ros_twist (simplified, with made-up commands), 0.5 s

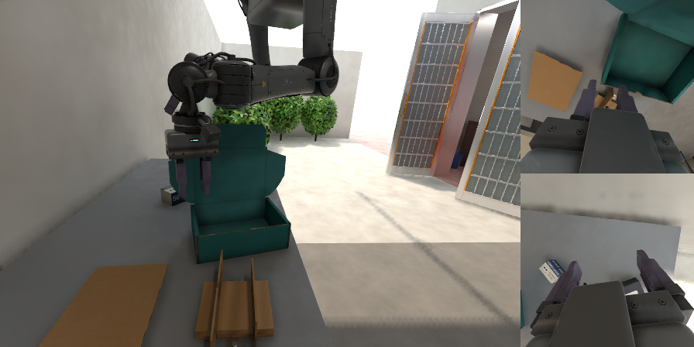R 374 -228 275, 52 3 -85, 5 -100 0, 94. L 328 344 161, 0 1 -100, -99 -12 0, 36. Base. Camera 360 835 362, -32 -89 -32, -94 33 5

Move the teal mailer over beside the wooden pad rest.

right_twist: {linear: {x: 0.000, y: 0.000, z: 0.000}, angular: {x: 0.00, y: 0.00, z: 0.00}}
right_gripper: {position: 0.094}
left_twist: {linear: {x: -0.001, y: -0.022, z: -0.030}, angular: {x: -0.01, y: 0.01, z: -0.23}}
left_gripper: {position: 0.036}
cmd_vel: {linear: {x: 0.000, y: 0.000}, angular: {z: 0.000}}
